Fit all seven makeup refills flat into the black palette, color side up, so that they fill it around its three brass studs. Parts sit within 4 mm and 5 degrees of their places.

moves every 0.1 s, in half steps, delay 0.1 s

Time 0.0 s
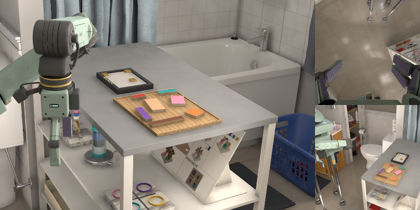C523 R451636497500600500493500600120e449598584

hold
B502502504
B508508513
B516517526
B525526539
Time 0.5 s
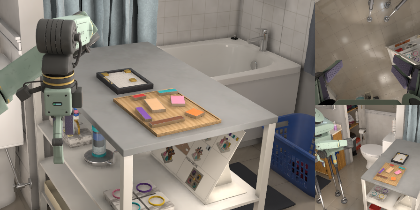C523 R454635504500600500490500599120e450598591

B531532549
B535538557
B537541562
B539544566
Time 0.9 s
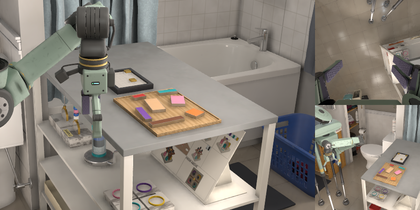C523 R470636540500600500475500597120e451598625

B539543565
B536540560
B533535554
B526528544
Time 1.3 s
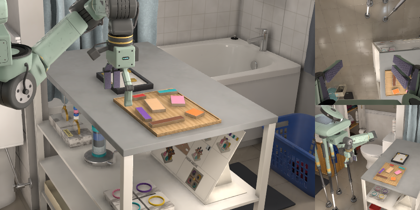C523 R480636583500600500458500591120e447598664

B520520532
B512512520
hold
hold
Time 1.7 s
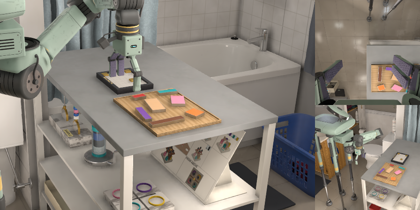C523 R481636599500600499452500588120e443598678

hold
hold
hold
hold
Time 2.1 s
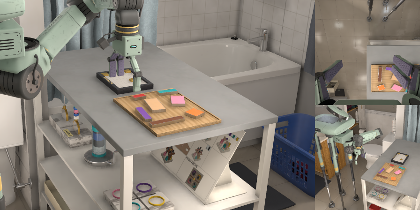C523 R481636598500600500452500588120e443598677

hold
R511502516500500500460
R522504533500500500460
R534508551500498500460
R539514562500498500460
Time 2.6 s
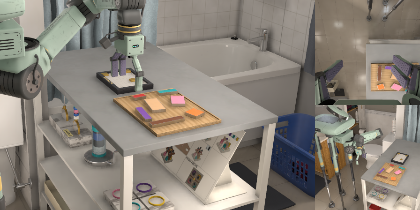C523 R484636602500600500453500588113e442601679

R544522566500498500460
R544528566500498500460
R544536566502498499460e481526520
R544542566502500499460e469504515
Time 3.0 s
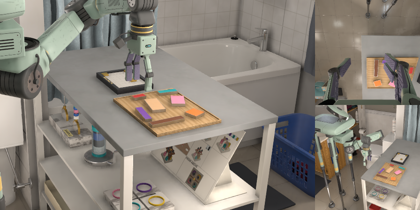C523 R493641616499600499451500587078e439608684

R542550567502500499462e471504515
R542558567e480520516
R544568566499498498500
R544572566
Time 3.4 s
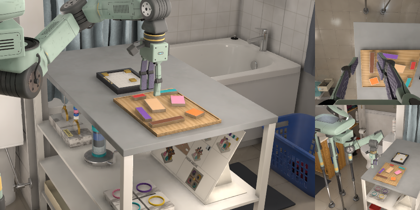C523 R502652629499600500451500587042e435612687

R542576565
R538574558502498499500
R532566545
R524550533
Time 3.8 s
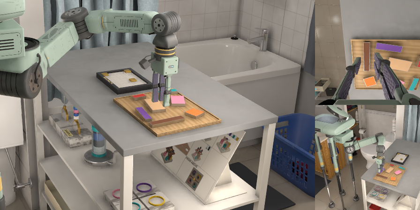C523 R510667642499600500450500586036e435620689

R513528515
R504512505
hold
R499502498
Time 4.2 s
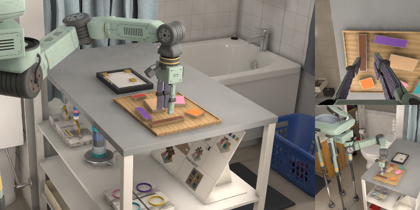C523 R513672645499600500450500586036e435622690

hold
hold
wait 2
R502504491
R501510483499502498500
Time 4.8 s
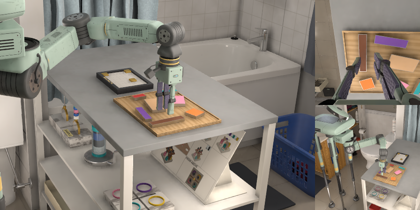C523 R513672645500600500450500586036e436622690

R503514480
R503514482
R503520489500502500500
R501526496
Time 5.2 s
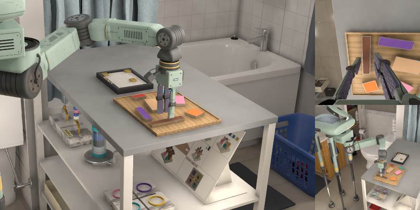C523 R513675641500600500451500587036e437624689

R500524500
R500516500500500500484
R500508500
hold
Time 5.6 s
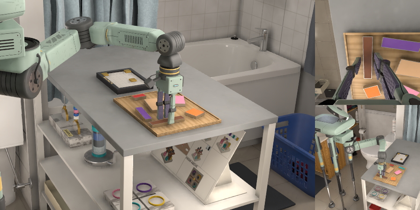C523 R513679641500600500451500587034e437626689

hold
hold
hold
R501496502500500500495
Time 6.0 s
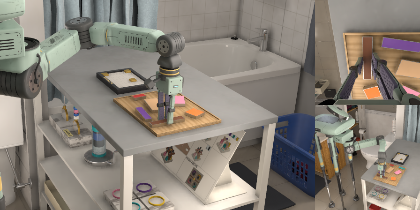C523 R513680641500600500451500587024e437626689

R500480500
R497464505500498500500
R488466522500488500500
R474476545500476500500
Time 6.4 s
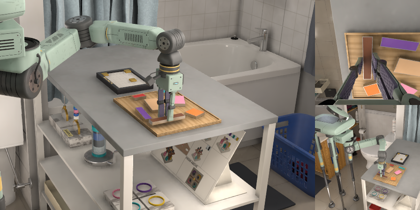C523 R513675641501600500450500587024e436623690

R457484573500464500500
R447486589500456500500
R443488598498450501500
R443490598499450502500
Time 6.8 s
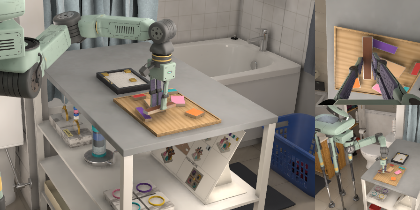C523 R504672656501600500429501571024e420622694

R442494600501450502500
R443494596502452501500
R442496600502450499500
R443496598500450500500
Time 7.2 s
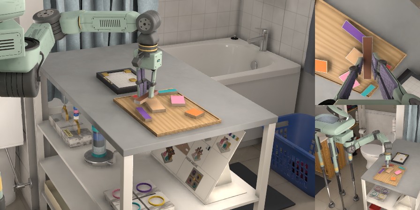C523 R493670677500600500409500542024e403621696

R445498595500452500500
R443498598501452502500
R443498598501452502500
R445500595501452502500
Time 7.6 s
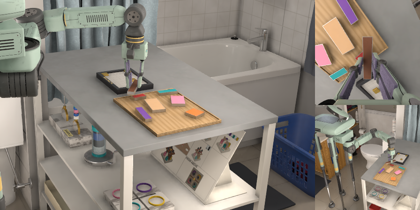C523 R481670697500600499400500508024e390621695

R443502596502450501500
R441502598502450499500
R445504591502454499500
R451506583500458500500
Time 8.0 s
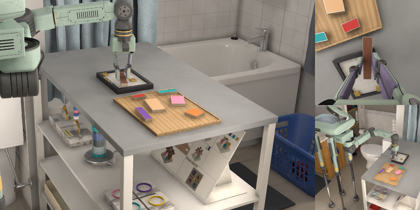C523 R470670717500600500404500474024e383621693

R461506568501466502500
R473506550501476502500
R486510523502488501500
R496512507
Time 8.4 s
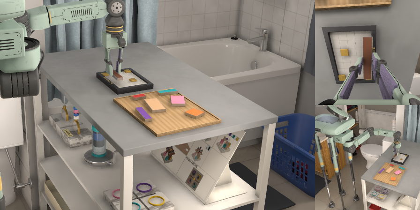C523 R463671729500600499412499453024e381622693

R500510500
hold
hold
hold
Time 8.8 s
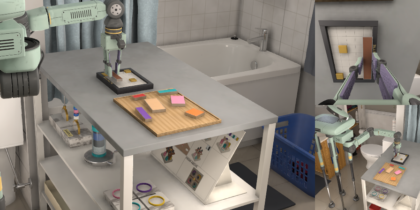C523 R462673730499600500412500453024e381622693

R502510499
R501518498
R501522498
R500516500502498499500
R498510501
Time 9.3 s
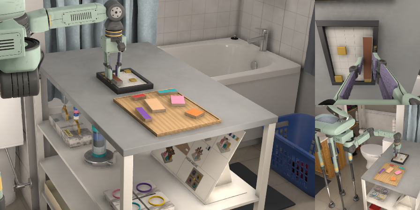C523 R463676729500600500412500453024e380624693

R496506501500500500500
R496506501
R498506501
hold
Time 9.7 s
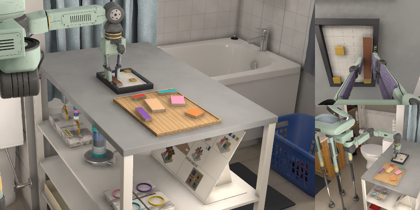C523 R462678730500600501412500452024e380625693

hold
R500502500500500500510
R500502500500500500507
hold
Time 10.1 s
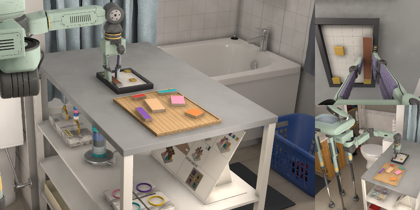C523 R462678730500600501412500452029e380625693

hold
R500490500
R500472500
R512464490500498500530
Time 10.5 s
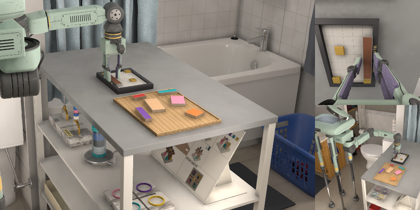C523 R462676730500600500412500452031e380624693

R530472473500496500500
R551484454500494500500
R569488436500492500500
R582490424500490500500
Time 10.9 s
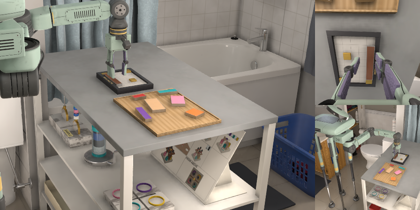C523 R471671721500600500414500449050e386621694

R585492421500488500500
R586496423500488500500
R586496423500490500500
R585496421500490500500
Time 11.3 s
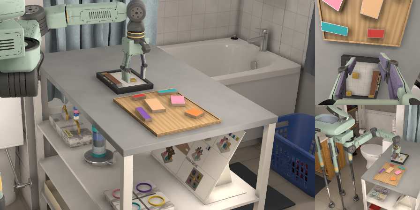C523 R488670705499600501418500442061e399618695

R582496424499490498500
R584498423499488498500
R584500423499488498500
R583500421499490498500
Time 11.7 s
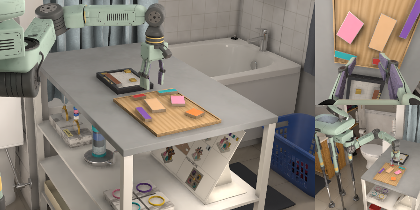C523 R505670689500600501423500436061e416616694

R583500421499490498500
R585500421500490500500
R586502423500490500500
R581504426499490498500
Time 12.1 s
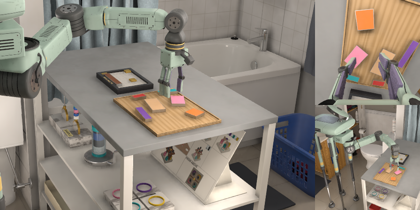C523 R522670673499600501428500430061e434615689

R577506429499490498500
R566506439499492498500
R551508452499494498500
R530510473500496500500
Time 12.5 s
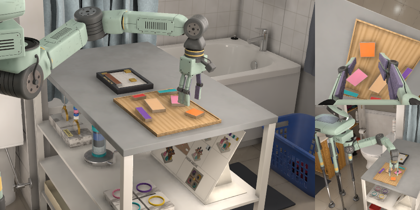C523 R536671660500600500432500426061e448616682

R513514488
R503512497
R500506500499500498500
hold
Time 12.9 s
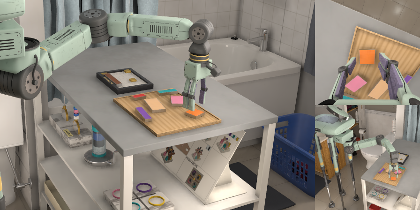C523 R537673659500600500433500426061e450617681

hold
R501518502
R499536504
R499538502
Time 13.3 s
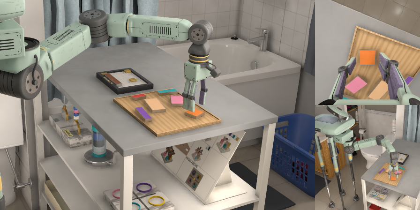C523 R537677659500600500433500426061e450618681

R500524500500498500484
R500510500
hold
hold
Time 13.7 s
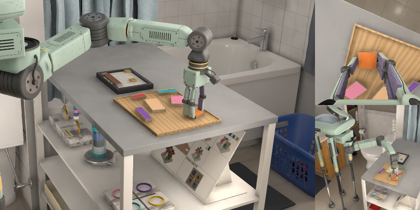C523 R537680659500600500434500425049e450620682

hold
hold
R500496500500500500495
R500480500
R497464503
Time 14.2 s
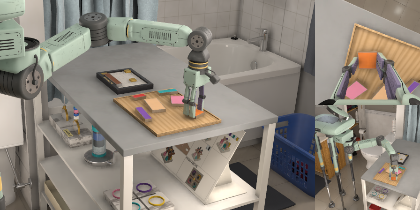C523 R537679659500600500434500425048e450619682

R485464521499490498500
R467474545500476500500
R448482571500462500500
R436484587500454500500
